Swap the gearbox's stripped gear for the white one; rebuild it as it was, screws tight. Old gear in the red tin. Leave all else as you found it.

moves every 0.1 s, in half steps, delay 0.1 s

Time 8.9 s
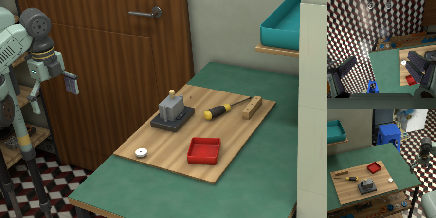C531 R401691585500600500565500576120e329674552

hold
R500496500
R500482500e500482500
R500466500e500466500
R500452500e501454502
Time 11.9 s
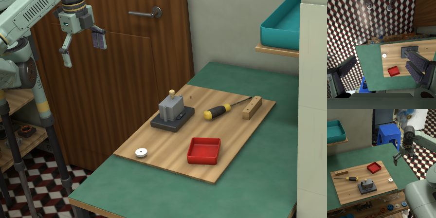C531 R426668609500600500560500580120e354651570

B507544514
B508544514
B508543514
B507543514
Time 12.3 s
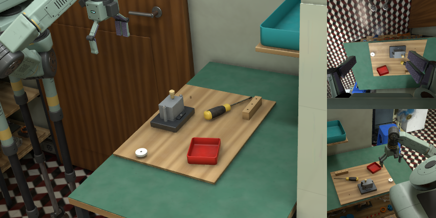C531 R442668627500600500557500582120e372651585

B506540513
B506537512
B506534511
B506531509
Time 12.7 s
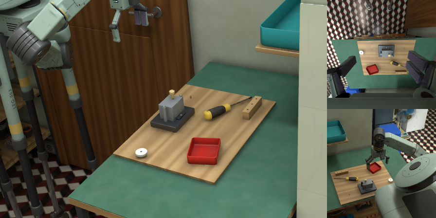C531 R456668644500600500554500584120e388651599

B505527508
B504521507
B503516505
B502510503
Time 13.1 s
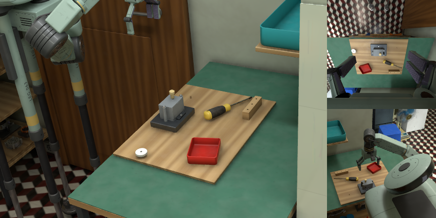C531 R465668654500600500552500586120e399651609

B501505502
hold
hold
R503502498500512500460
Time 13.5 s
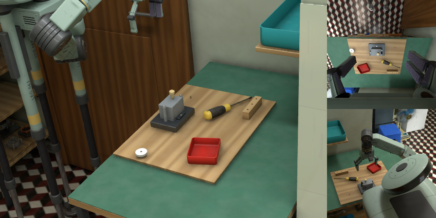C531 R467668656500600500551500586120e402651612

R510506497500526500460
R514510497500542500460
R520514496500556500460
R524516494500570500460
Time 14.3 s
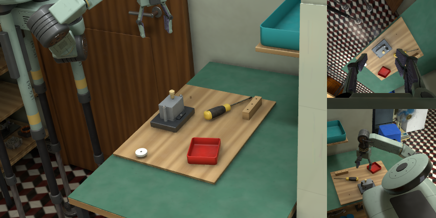C531 R475674654500600500597500525069e400645615

R527518494500580500500e526518493
R528520493499582498500e526518493
R528520493499582498500e520510496
R528518493499582498500e516502500
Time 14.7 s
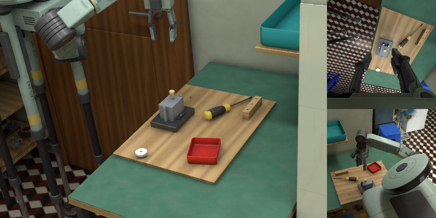C531 R481678653500600500594500467052e405648614

R528518493502582499500e516504500
R528518493502584499500e520514496
R528520493500582500500e520508498
R528518493499580498500e522510499
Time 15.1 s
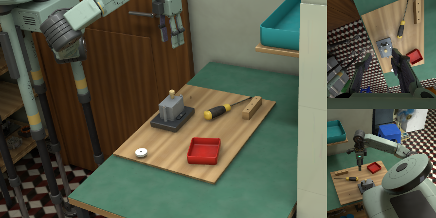C531 R486681652500600501560501420052e409649614

R528518493499580498500e517504502
R528520493500582500500e522512499
R528518493500582500500e519504501
R528518493499580498500e522512499
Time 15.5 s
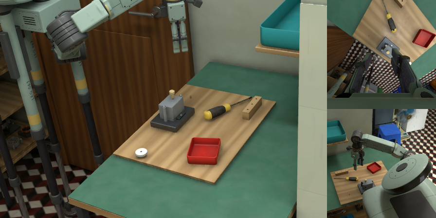C531 R492685650499600500505500400052e414651614

R526518493499582498500e519508501
R528520493500582500500e520508503
R528518493500582500500e522510502
R528518493500582500500e518502504
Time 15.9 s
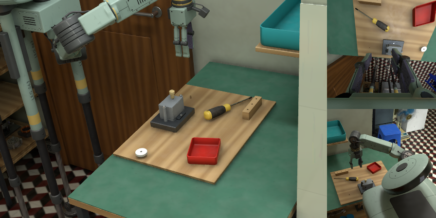C531 R498689649500600500449500414052e418652614

R528518493499580498500e517504502
R528518493499582498500e520508503
R527518494500580500500e517502506
R527518492500582500500e520510503
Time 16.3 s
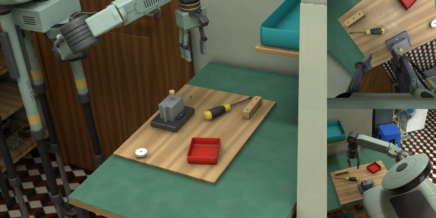C531 R504693648500600500410500457052e422654615

R528518493499582498500e522512502
R528520493499582498500e519506505
R528518493500582500500e523512504
R527516494500582500500e523514504
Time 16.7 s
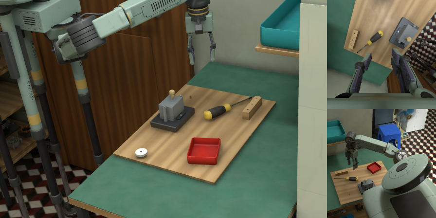C531 R510697646500600500401500514052e426655616

R528520493500580500500e517504506
R528528493499574498500
R528536493499566498500
R527556492500556500500
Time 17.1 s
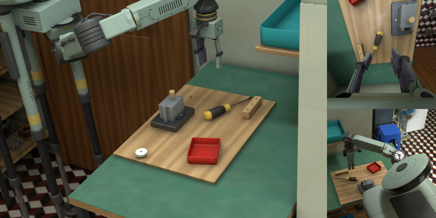C531 R516702645500600500423500564052e431656617

R527570494500540500500
R524580494499524498500
R520578496499510498500
R514564497
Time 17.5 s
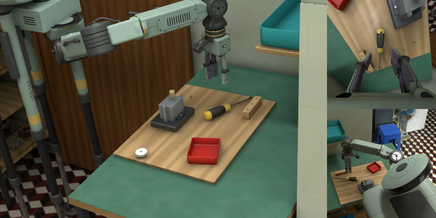C531 R521717643500600500443500582052e435660617

R511544499
R504522500
R502508499
hold
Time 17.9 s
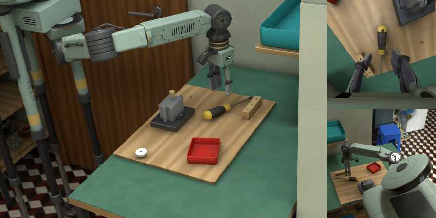C531 R523725643500600500443500582052e437665616

hold
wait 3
R490514494500502500500
R480532488
R471552482500504500500
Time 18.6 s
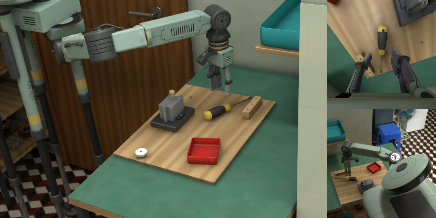C531 R522726643500600500443500582052e436665616

R469562481
R479562487e481534478
R490556494
R500542500
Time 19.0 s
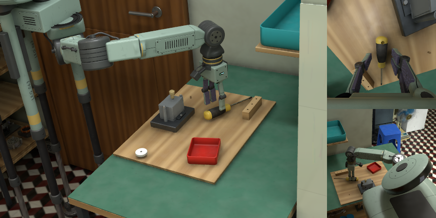C531 R517738639500600500445500583052e431670611

R500532500
R500518500
hold
hold
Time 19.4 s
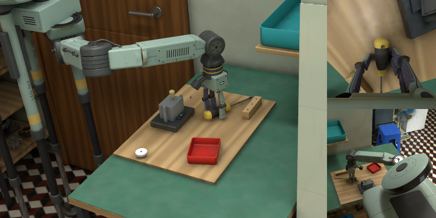C531 R517745639500600500445500583052e432673610

R500498500502500499460
R500498500502500499460
R500500500500500500460
R501500502500500500460
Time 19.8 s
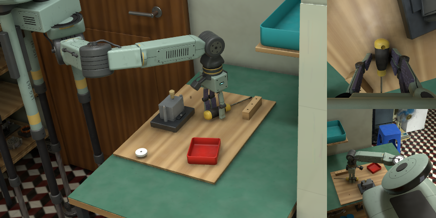C531 R517745639500600500445500583047e431674610

R501500502500500500460
R500500500
hold
hold
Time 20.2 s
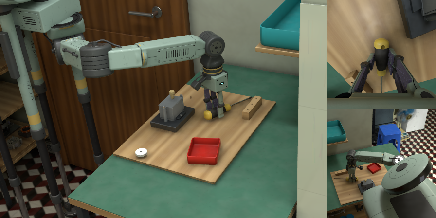C531 R517745639500600500445500583032e431674610

R500498500
R500488500
R500478500
R500474500
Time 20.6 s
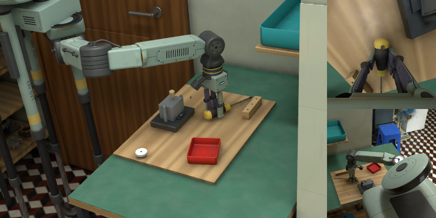C531 R517744639500600500445500583032e431673610

R500478500
R500488500
hold
hold
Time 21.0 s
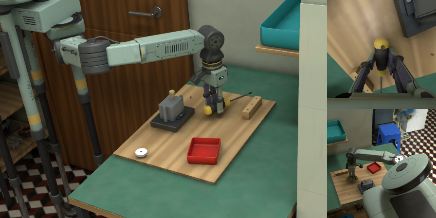C531 R517740639500600500445500583032e431671611

R498482497
R491466491498498501500
R472460474495494503500
R451466456490490508500
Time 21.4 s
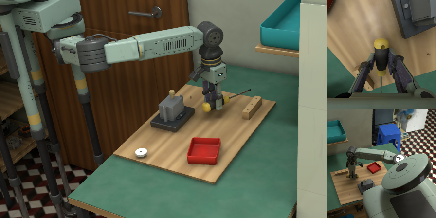C531 R515735638500600499444501583032e430669611

R432472439489486509500
R423478431487484510500
R418482426486482512500
R418482426486482512500e435486490
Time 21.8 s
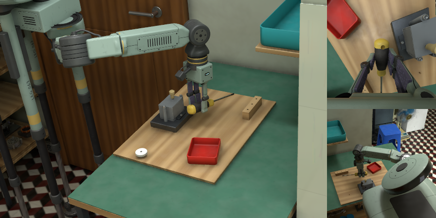C531 R501730625495599490435504576032e419663609

R418482426486482512500e433510482
R418482426487484514500e434512484
R418484426485484515500e435496495
R419484428485484515500e435484502
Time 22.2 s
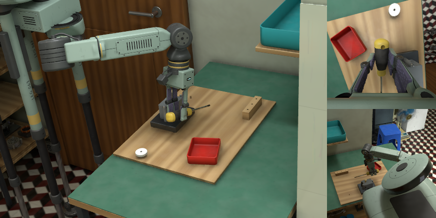C531 R484726610488597480426505567032e404663606

R418482426487482514500
R417480425488482516500
R419484428488484516500
R429490439489486513500
